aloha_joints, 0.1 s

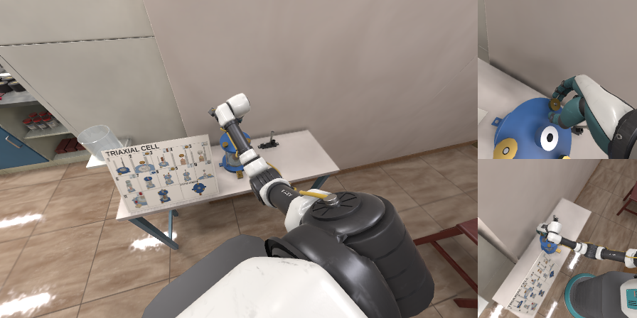R joints 35 16 82 1 -83 20, 588 -389 190, -2 -1 -100, 91 -42 -1, 32, tips 15 23 124, 24 70 125, 7 70 126, -10 40 64, -21 39 58. Torso joints 416. Base. Head -35 50. Camera 58 -49 714, 52 -37 -77, -58 -81 0
[0.606, 0.286, 1.439, 0.023, -1.450, 0.341, 0.33, 0.015, 0.023, 0.124, 0.024, 0.070, 0.125, 0.007, 0.070, 0.126, -0.010, 0.040, 0.064, -0.021, 0.039, 0.058, 0.416, 0.000, 0.000, 0.000, -0.618, 0.869]

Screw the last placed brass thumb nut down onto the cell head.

[0.612, 0.428, 1.435, 0.490, -1.418, -0.154, 0.32, 0.015, 0.025, 0.124, 0.024, 0.068, 0.125, 0.007, 0.067, 0.126, -0.010, 0.040, 0.066, -0.021, 0.039, 0.059, 0.416, 0.000, 0.000, 0.000, -0.619, 0.869]
